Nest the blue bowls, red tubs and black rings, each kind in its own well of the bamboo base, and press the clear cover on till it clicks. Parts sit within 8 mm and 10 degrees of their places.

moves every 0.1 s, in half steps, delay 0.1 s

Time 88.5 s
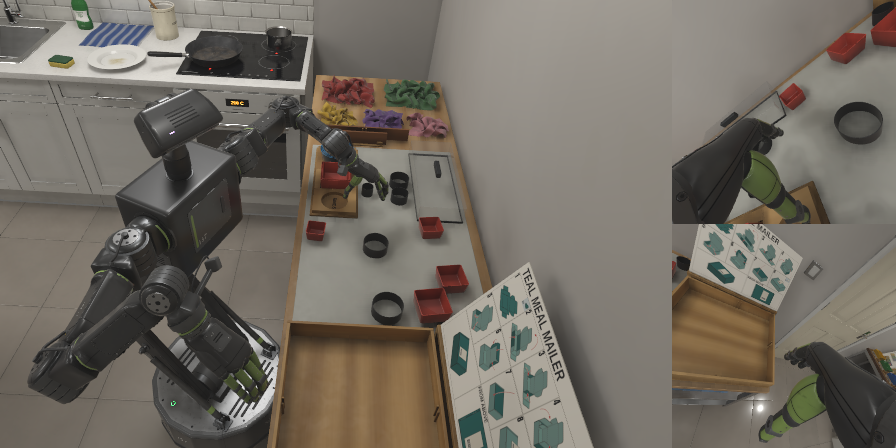C543 R463709367499600500590501457096t515488623i521606624m504606625r487607622l472604602e384709364 L538757550499600501400499497096t515517621i521394624m504389624r487389619l472392599e469719615

L546496401
L544498402497498499500e591436423
L544498402499496498500e583442415
L545498404499496498500
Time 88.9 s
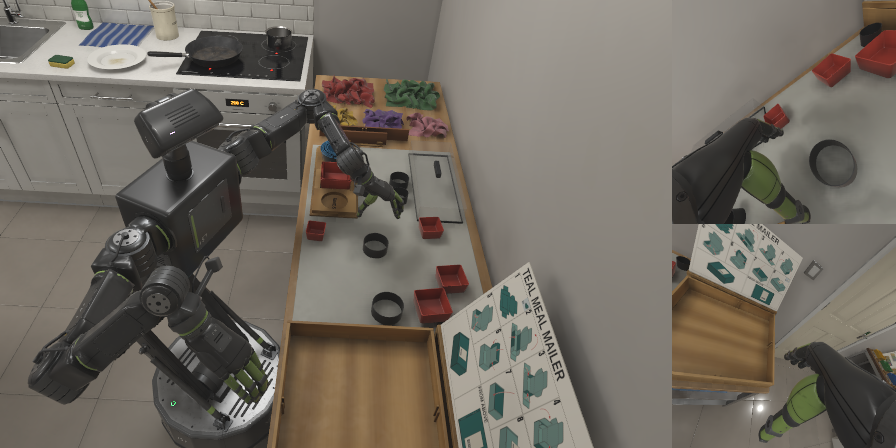C543 R463709367499600500590501457096t515488623i521606624m504606625r487607622l472604602e384709364 L548757528499600500400499495096t515517621i521394624m504389624r487389619l472392599e491704601

L542502403
L542502403499498498500
L545504404499496498500
L546506406e544488396
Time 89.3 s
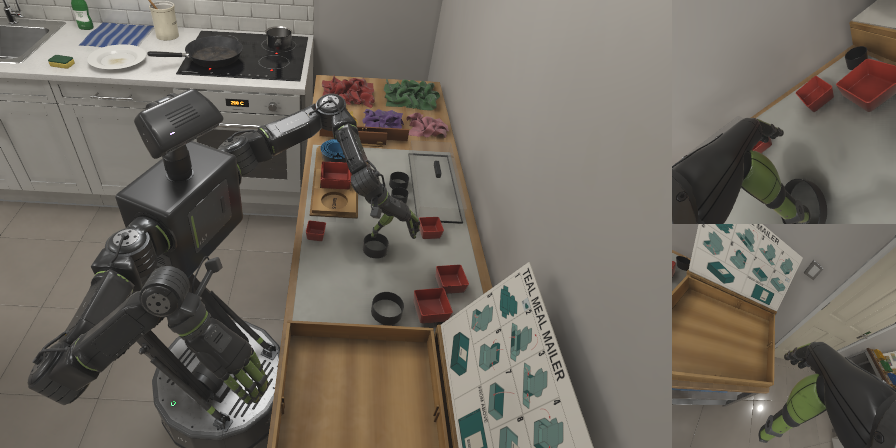C543 R463709366499600500590501457096t515488623i521606624m504606625r487607622l472604602e384709364 L558758507499600501400499493096t515517621i521394624m504389624r487389619l472392599e506696580

L543508405500496500500
L543508405
L543510405499496498500
L544510406
